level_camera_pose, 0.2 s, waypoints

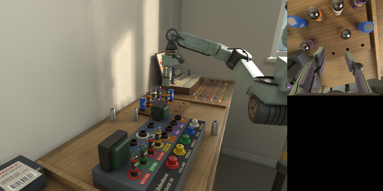R 141 251 964, 0 100 -1, 72 1 69, 48. Base. Camera 432, 0 32 95, 100 1 0
R535563491500600499572501569048 B500500500

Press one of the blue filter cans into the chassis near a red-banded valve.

R538564504500600500574500567048
